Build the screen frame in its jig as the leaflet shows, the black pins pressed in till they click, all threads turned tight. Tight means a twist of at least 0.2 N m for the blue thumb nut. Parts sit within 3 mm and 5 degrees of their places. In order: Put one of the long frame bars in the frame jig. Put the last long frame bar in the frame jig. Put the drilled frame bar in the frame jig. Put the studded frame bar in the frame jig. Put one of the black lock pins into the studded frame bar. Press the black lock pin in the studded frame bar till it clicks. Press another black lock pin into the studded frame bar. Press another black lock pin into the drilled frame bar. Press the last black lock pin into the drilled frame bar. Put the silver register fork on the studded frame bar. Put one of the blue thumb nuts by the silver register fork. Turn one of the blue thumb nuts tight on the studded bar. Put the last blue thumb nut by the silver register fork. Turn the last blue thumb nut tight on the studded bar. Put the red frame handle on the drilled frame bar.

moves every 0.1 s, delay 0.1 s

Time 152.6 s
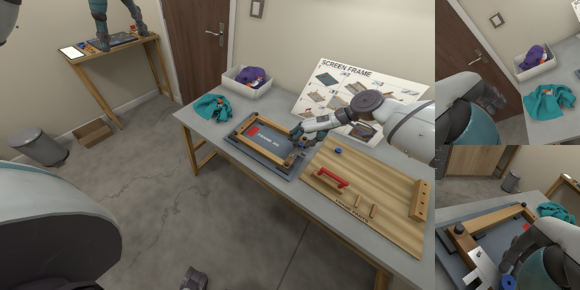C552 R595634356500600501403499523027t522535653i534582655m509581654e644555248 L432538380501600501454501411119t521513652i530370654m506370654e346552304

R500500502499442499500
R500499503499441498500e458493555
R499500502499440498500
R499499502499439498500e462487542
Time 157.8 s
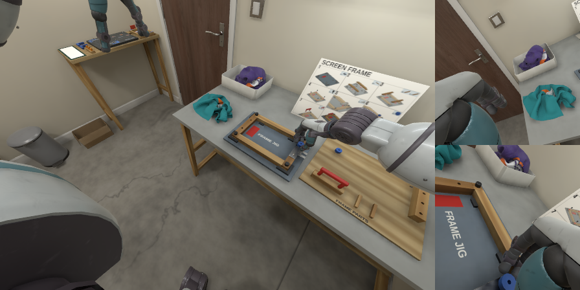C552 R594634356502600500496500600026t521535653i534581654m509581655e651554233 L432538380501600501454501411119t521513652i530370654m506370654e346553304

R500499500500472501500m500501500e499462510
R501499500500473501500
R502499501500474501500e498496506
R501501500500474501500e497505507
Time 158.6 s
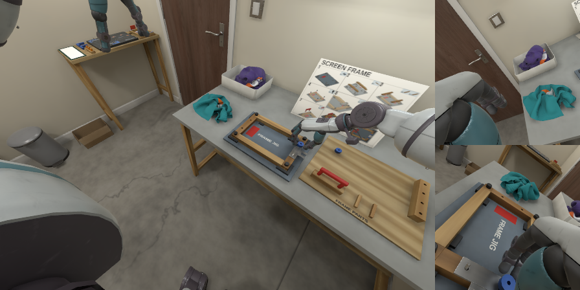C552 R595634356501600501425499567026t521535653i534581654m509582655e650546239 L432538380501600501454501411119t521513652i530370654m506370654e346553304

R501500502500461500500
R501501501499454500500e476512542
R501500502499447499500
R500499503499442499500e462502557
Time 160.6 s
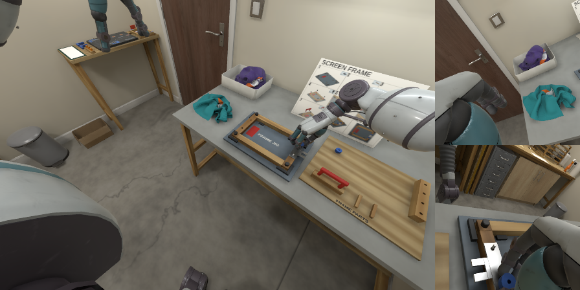C552 R595634356501600500400501495016t521540653i533576654m509576654e639554257 L432538380501600501454501411119t521513652i530370654m506370654e346553304

R499499498502543502500
R498499499502538501500
R498499500501534501500e511479479
R499499500501529500500
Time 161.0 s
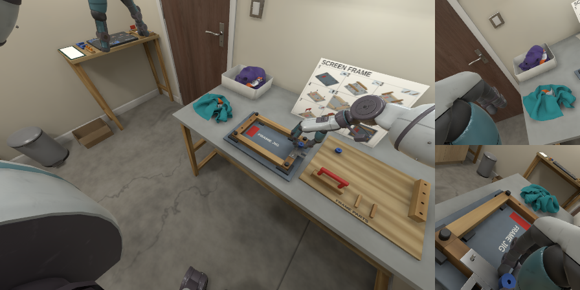C552 R595634356501600500418501558016t521539653i533576654m509576654e649548241 L432537380501600501454501411119t521513652i530370654m506370654e346553304

R500499500501525500500
R499499500501524500500
R500499500501524500500
R499499500501525500500e503500493
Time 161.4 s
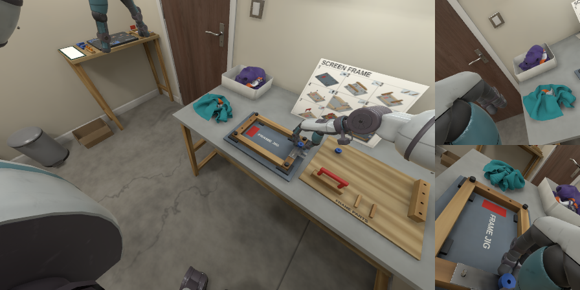C552 R595635356501600500447500585016t521539653i533576654m509576654e651539238 L432538380501600500454501411119t521513652i530370654m506370654e346553304

R499499500500526500500e504522489
R500499500500526500500e503535488
R500499500501526500500t503512497e500539491
R500499500501529499500e497538495
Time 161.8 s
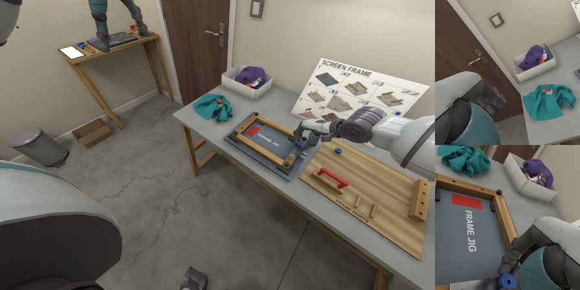C552 R595634356500600500481500598016t521539653i533576654m509576654e652545235 L432538380501600501454501411119t521513652i530370654m506370654e346553304

R500499500500534499500
R499499500500539499500
R498500500500544499500
R498500501500552499500e479518538
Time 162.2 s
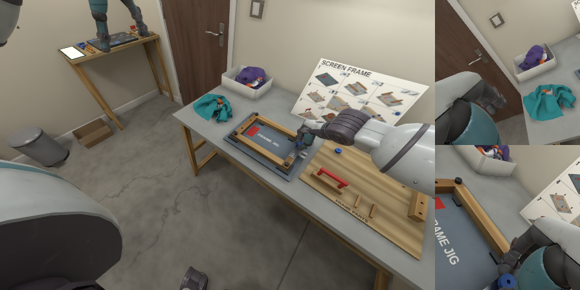C552 R595634356500600500529500596016t522539653i534576654m509576654e650558236 L432538380501600501454501411119t521513652i530370654m506370654e346553304

R498500501500558499500t501507498i499497499m500496499
R498500502499560498500t500501500i500499500m500499500e466520552
R498500502498551498500t500499500i500501500m500501500
R498500501498528498500
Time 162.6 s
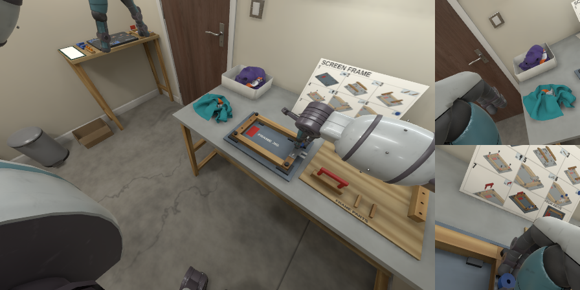C552 R595634356499600501589500545017t522539653i533576654m509576655e639566252 L432538380501600501454501411119t521513652i530370654m506370654e346552304

Rt501499500i500501500m500501500
R500500499499501499500i500501500
Rt501497500i500503500m500502500
Rt500498500i500503500m500502499
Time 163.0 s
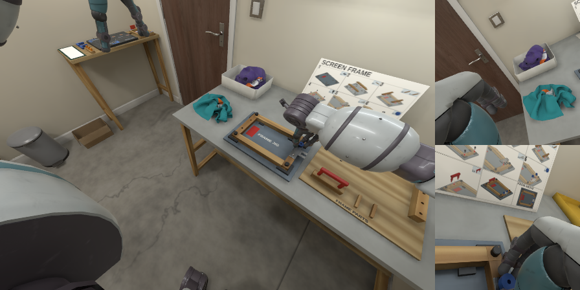C552 R594634357501600500598499522021t522537653i534578654m509579655e634569259 L432538380501600501454501411119t521513652i530370654m506370654e346552304

R499500500499491500500i500503500
R500499499500469501500i500501500m500502500e521485476
R501498498500449501500
R502498496500441501500i500499500e533478451
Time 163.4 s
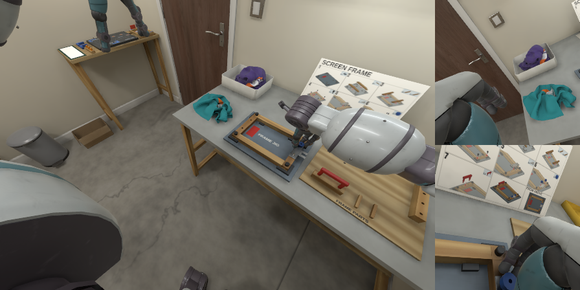C552 R594634356501600499592500540026t522535653i534581654m509581654e638566255 L432538380501600500454501411119t521513652i530370654m506370654e346552304

R502499497501442501500e528479453
R502498499501449501500
R501499501501454502500e515485471
R501500501501459502500
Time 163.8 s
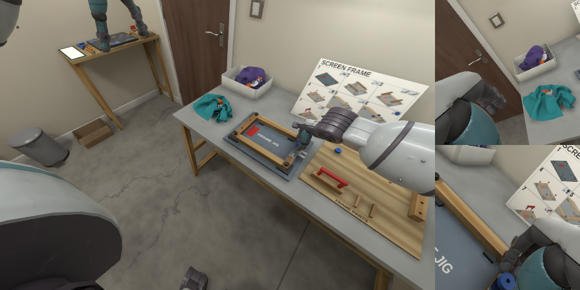C552 R594634356502600499534500594026t522535653i534581654m509582655e649558238 L432537380501600501454501411119t521513652i530370654m506370654e346553305

R502499500501466502500i500501500e507480489
R501500499500470502500t499499500e504469500
R500499500500471501500e501460508
R500500500500472501500e498466512
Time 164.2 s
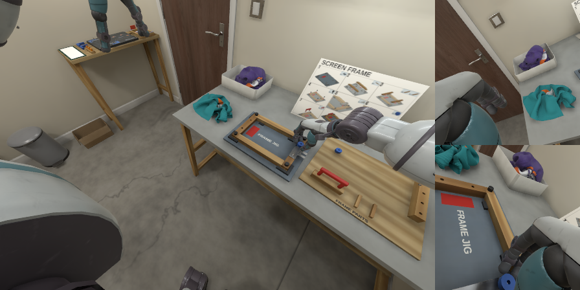C552 R594634356502600500482500598026t522535653i534581654m509582655e652549234 L432538380501600501454501411119t521513652i530370654m506370654e346553304

R501499501500474501500
R501500500500475501500e498500505
R500500499500474501500e497509506
R500499500500474501500
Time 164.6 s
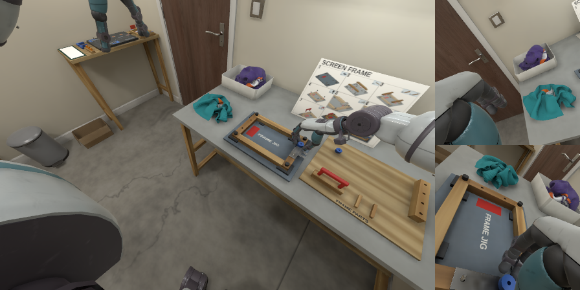C552 R595634356502600501446500584027t521534653i534581654m509582655e651541237 L432538380501600500454501411119t521513652i530370654m506370654e346553304

R500501500499471501500
R501501500499467501500e491522517
R501501501500464500500
R501500501500460500500e482515533
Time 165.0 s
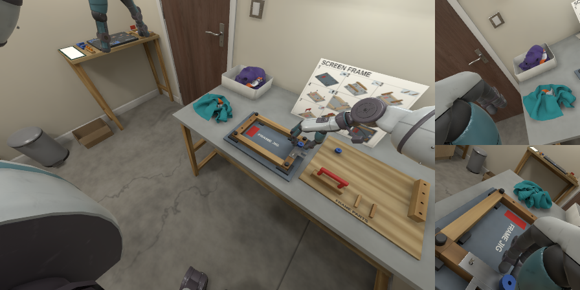C552 R595634356500600501416500554027t521534653i534581654m509582655e649549242 L432538380501600501454501411119t521513652i530370654m506370654e346553304

R501500502499453500500
R501500502499447499500e468506551
R500502502499443499500e462500556
R500500503499441498500
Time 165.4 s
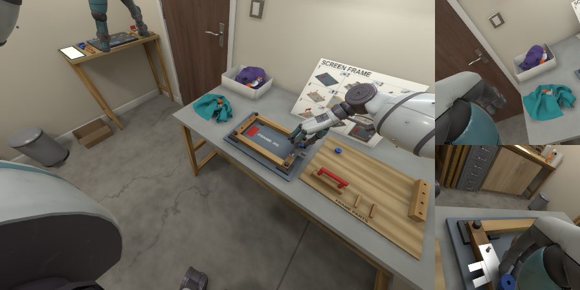C552 R596634356499600502401499490027t521534653i534581654m509582655e639554257 L432538380501600501454501411119t521513652i530370654m506370654e346552304

R499499502499440498500e457493553
R499500501499439497500
R500499501499440497500e467487535
R500501501499447497500t500502500i500498500m500497500
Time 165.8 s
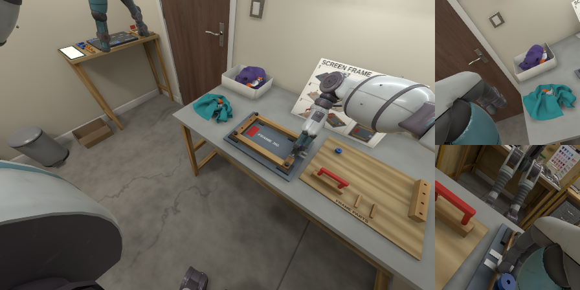C552 R596634357497600502444500417027t521534653i534581654m509582655e623553277 L432538380501600501454501411119t521513652i530370654m506370654e346552304

R500500501499469497500t500505500i500496500m500495500
R500500500499497498500i500496500m500495500
R502500500500528498500t500505500i500496500m500495500e507504493
R503500499500549499500t500501499i499500500m500499499
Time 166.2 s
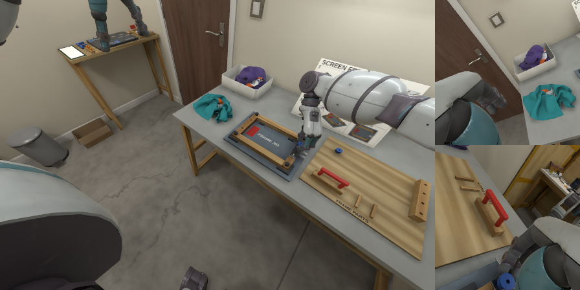C552 R595634357498600500486500401021t522537653i534578654m509578655e618550282 L432538380501600500454501411119t521513652i530370654m506370654e346552304

R503500498500558500500t501506498i499498499m500497498e529509470
R502500498500561501500t502511497i499496498m499494497
R501499498500561501500t502513496i499494498e540505453
R501499498500560501500t502512497m499493498
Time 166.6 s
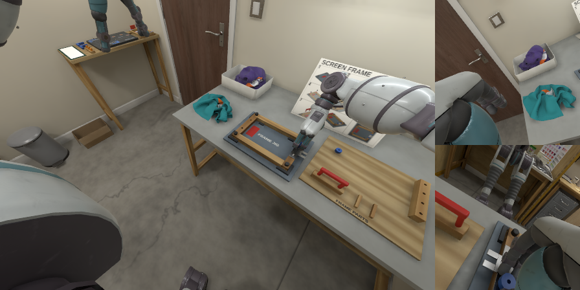C552 R596634357501600501421501439018t521539653i533578654m509577654e628554272 L432538380501600501454501411119t521513652i530370654m506370654e346553304

R500499498501558501500m500494498e539497445
R499499498501556501500
R499498498501549501500e527490455
R498499499502542501500
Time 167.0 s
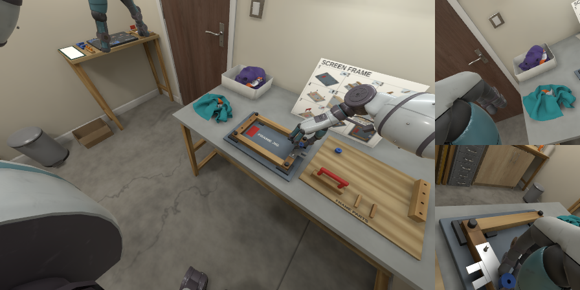C552 R595635356502600499402502519017t521540653i533577654m509576654e643553251 L432538380501600501454501411119t521513652i530370654m506370654e346553304

R498499499502538501500e516480472
R498499499502533501500
R499498500501528501500
R500498501501525500500
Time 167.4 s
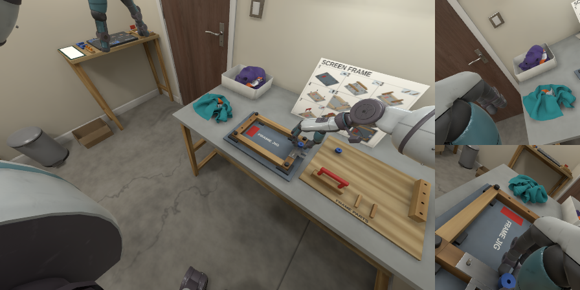C552 R595634356501600500427501568017t521540653i533577654m509576654e650545240 L432537380501600500454501411119t521513652i530370654m506370654e346552304

R500499501501524500500e501475499
R499499500501524500500e501483498
R499498500501525500500e503504492
R499499500500526500500e504525488
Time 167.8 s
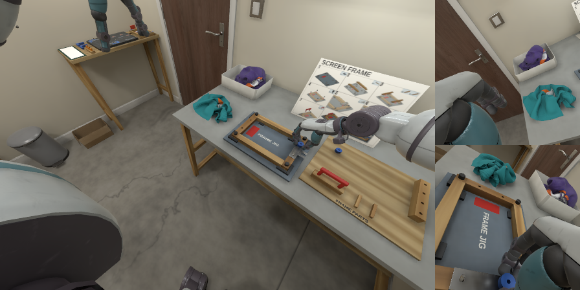C552 R595634356501600500456500590017t521539653i533577654m509576654e651537238 L432538380501600501454501411119t521513652i530370654m506370654e346552304

R500499500500526500500e502535489
R500499500501526499500e500539491
R500499501501529499500e497537496
R500500500500535499500
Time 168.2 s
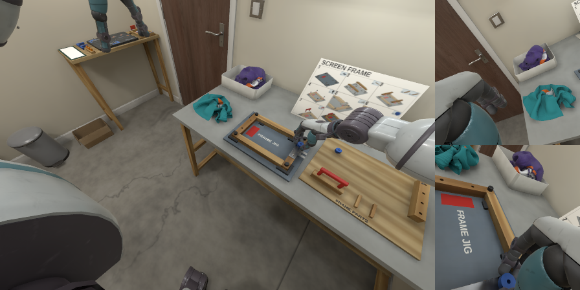C552 R595634356500600500492501600017t521540653i533577654m509576654e651550234 L432538380501600501454501411119t521513652i530370654m506370654e346553304

R499499500500540499500
R498500500500545499500e486517526
R498500500500552499500
R498500501499558499500t500507498i500497499m500497498e472519547
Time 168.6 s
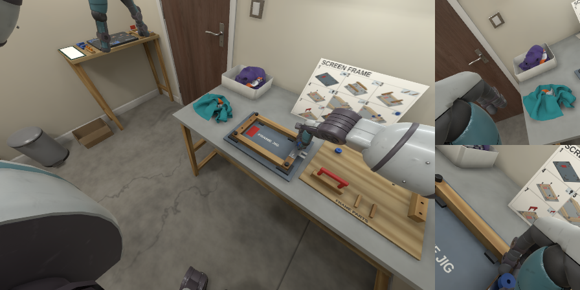C552 R595634356499600500547501588017t522540653i533577654m509576654e648560239 L432538380501600501454501411119t521513652i530370654m506370654e346553304

R498500502499560498500t500501500i500499500m500499500
R499500502499549498500t500499500i500501500m500501500e468517543
R499500500498526498500
R499500499t501499500i500502500m500501500
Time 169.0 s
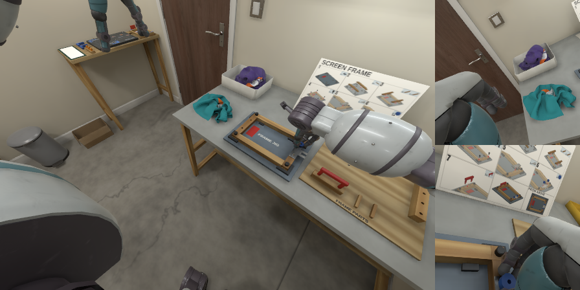C552 R595634357499600501596501528019t520538653i534577654m509578655e636568256 L432538380501600500454501411119t521513652i530370654m506370654e346552304

R499500499499501499500t501499500
Rt501498500i500502500m500501500
Ri499502500
R500500500499489500500m500501499
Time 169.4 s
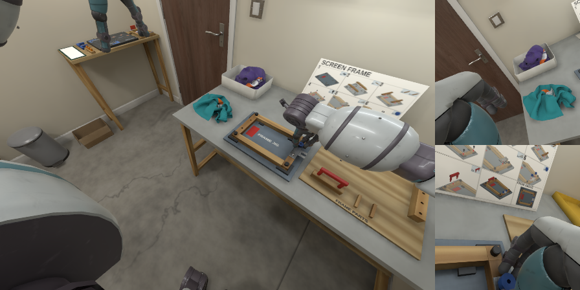C552 R594634357500600500598500521022t521537653i534580654m509579655e634569259 L432538380501600501454501411119t521513652i530370654m506370654e346553304

R500499499499466500500e521486475
R501498498500448500500i500499500
R502498497501441501500e533479450
R502499498501443501500i500498500m500499500
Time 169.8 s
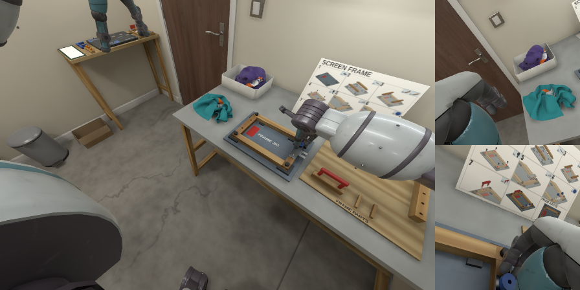C552 R594634356501600498580500559025t522536653i533581654m509581654e641564250 L432538380501600500454501411119t521513652i530370654m506370654e346553304

R502498499501449501500m500501500e521482462
R501499500501454502500i500499500
R501499501501460502500i501499500e511483480
R501500500501466502500e507479491
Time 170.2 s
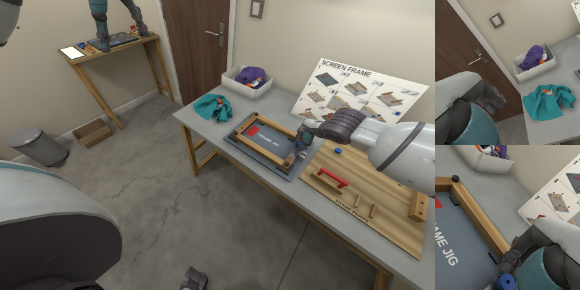C552 R594634356502600499517501599024t522536653i533580654m509581654e650556235 L432538380501600501454501411119t521513652i530370654m506370654e346553304

R501500500500470501500t500499500i500501500e504468501
R501499500500471501500e500461509
R501498501500472501500i500502500e498466511
R501500500500474501500
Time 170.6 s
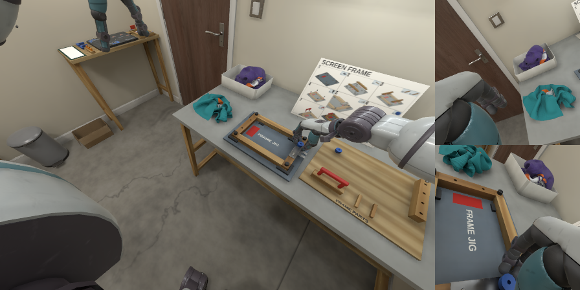C552 R594634356502600500470500596025t522535653i533580654m509581654e652544235 L432537380501600501454501411119t521513652i530370654m506370654e346552304

R501501499499475501500e498501505
R501500499499475501500e497508506
R500499500500474501500
R499502499500471501500
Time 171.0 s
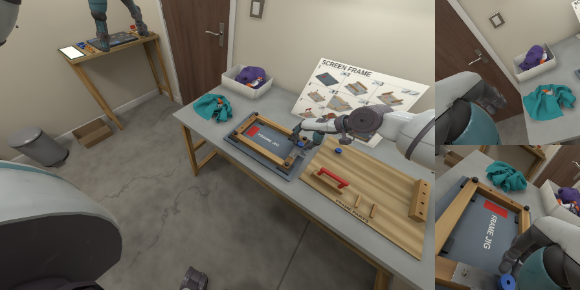C552 R595633356502600501437500578026t522535653i534581654m509581654e651541238 L432537380501600501454501411119t521513652i530370654m506370654e346552304

R501501501500466501500e490522517
R501501501499463500500
R501500502499459500500
R501501501499452500500e475511544
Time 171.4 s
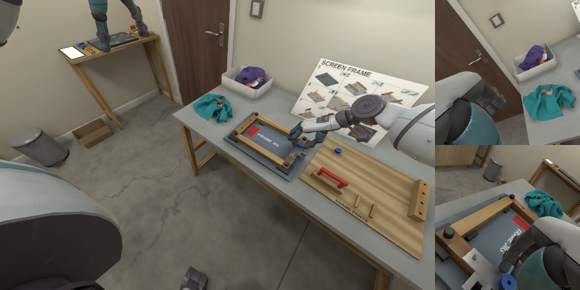C552 R595634356500600502409500541026t522535653i534581654m509581654e647551244 L432538380501600501454501411119t521513652i530370654m506370654e346553304

R501500502499446500500
R500500503499443499500e461500556
R500500503499441498500
R500499502500440498500e459492549
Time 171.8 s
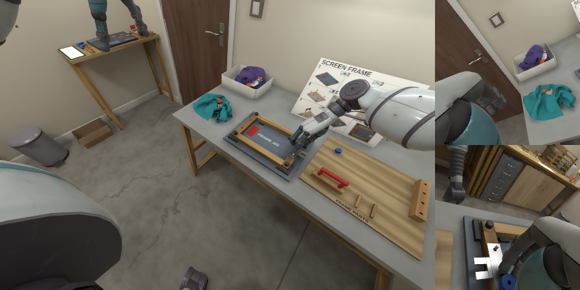C552 R596634356498600502406499467026t522535653i534581654m509581654e635554263 L432537380501600501454501411119t521513652i530370654m506370654e345552304

R499500501499439497500
R500499502499440497500e466486535
R499500501499449497500t500502500i500498500m500498500
R500500501499471497500t500504500i500496500m500496500
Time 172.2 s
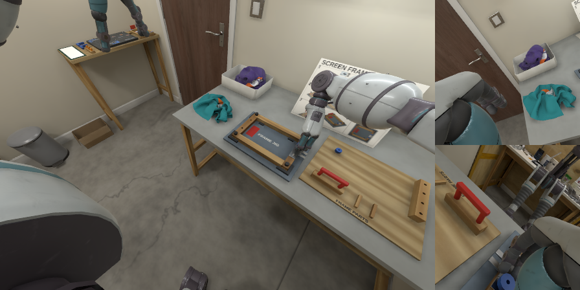C552 R595634357497600501465500406026t522535653i534581654m509581654e620551280 L432538380501600500454501411119t521513652i530370654m506370654e346552304

R501501500499500497500i500496500
R503501500500530498500t500504500i500496500m500496500e508505493
R503500499500551499500t499500500i500499500m500501500
R502500498500559500500t501505499i499498499m500498499e530510470
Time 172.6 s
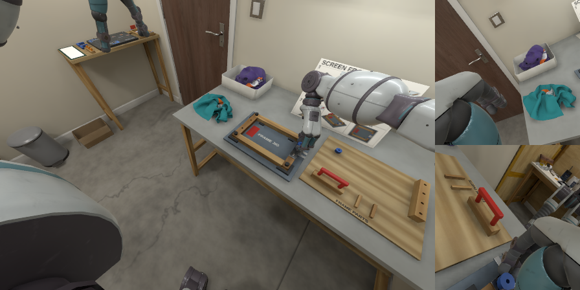C552 R596635357499600500471500404020t521538653i534578655m509578654e619551282 L432538380501600501454501411119t521513652i530370654m506370654e346553304

R502500498500561501500t501510497i499496498m500496498
R501499498500561501500t502513496i499495498m500494498e541504451
R500499498501560501500t502511497
R499499498501558501500t502511497i499494499m499494498e539497444
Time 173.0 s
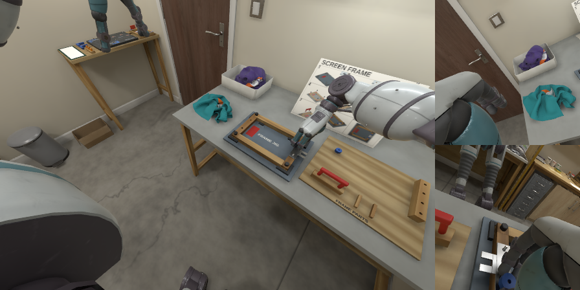C552 R596635357501600500408501460017t521540652i534577654m509578654e632554266 L432538380501600501454501411119t521513652i530370654m506370654e346553304

R499499498501555501500
R499498498501548501500e526490457
R499499499502541501500e520485465
R498499500502538501500
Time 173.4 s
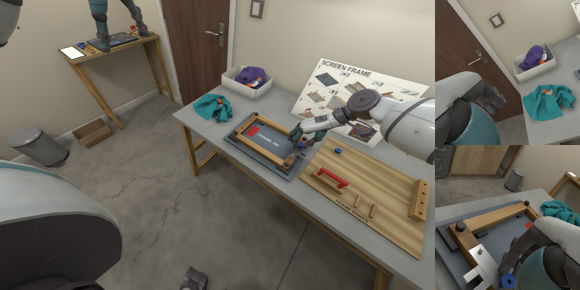C552 R595635356501600499407502536017t521540653i534576654m508577654e646552247 L432538380501600501454501411119t521513652i530370654m506370654e346553304

R498498500502533501500
R499499500501527500500e507476488
R500498501501525500500
R500498501501524500500
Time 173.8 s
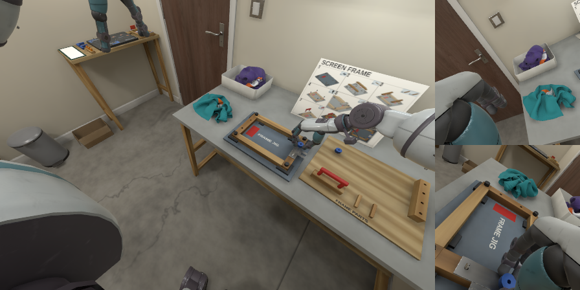C552 R595635356501600500434501575016t521540653i534576654m508577654e650543239 L432538380501600501454501411119t521513652i530370654m506370654e346553304

R499499500501524500500e501486498
R499499500500525500500e503505492
R500499500500526500500e503526490
R500499501500526500500e502535490
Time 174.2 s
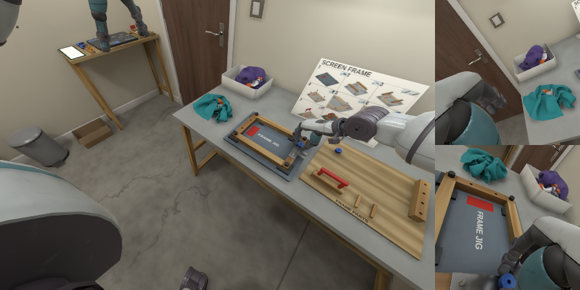C552 R595634356500600500465500594016t521540653i534576654m508576654e651538237 L432538380501600501454501411119t521513652i530370654m506370654e346553304

R500499501501527499500e500539491
R500498500501530499500e497537496
R500499500500536499500
R499500500500540499500t502513496i499494498
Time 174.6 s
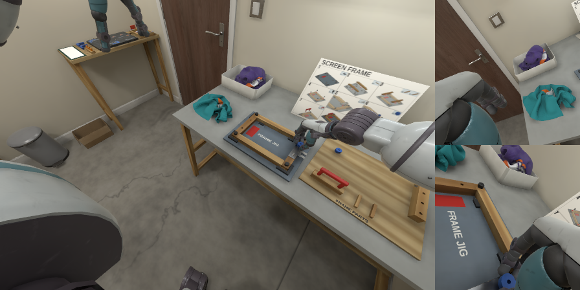C552 R595634356500600500504500600016t521540653i534576654m508576654e651553234 L432538380501600501454501411119t521513652i530370654m506370654e346553304

R498500500500545499500e485517528
R499500501500553499500
R498500501499559499500t501506498i499497499m500497499e470519549
R499500502498560499500t500499500i500500501m500499500
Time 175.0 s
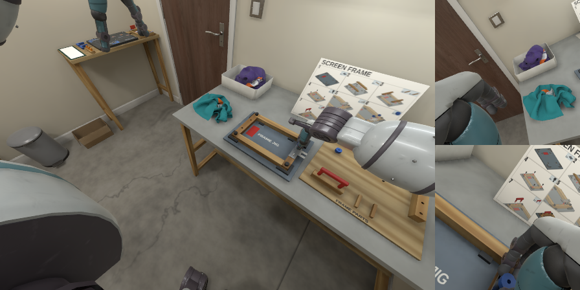C552 R594634356499600500565500576016t522540652i534576654m508576654e645562244 L432537380501600501454501411119t521513652i530370654m506370654e346552304

R499499501498547498500i500501500m500501500e469516542
R498500500498524498500
R499500499t501500500i500501500m500501500
Rt500499500i500501500m500501500
